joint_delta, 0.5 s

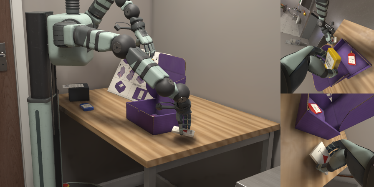R joints 90 30 -2 43 -56 -42 -71, 559 -324 803, 8 0 -100, 18 98 2, 53, tips 13 5 105, 17 71 105, 4 71 106, -10 64 102. L joints 146 -6 67 106 42 -17 -22, 389 -109 1063, 1 23 -97, -66 74 17, 49, tips 13 -9 104, 18 -70 105, 4 -71 105, -11 -63 102. Torso joints 733. Base. Camera 471 -1714 1307, -6 97 -25, 100 6 1

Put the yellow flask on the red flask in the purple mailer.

R499500500500500501500485t501515499i500490499m500495499r500500500 L363428395607418876411485t501482497i499510499m500507499r500500500 B500500500
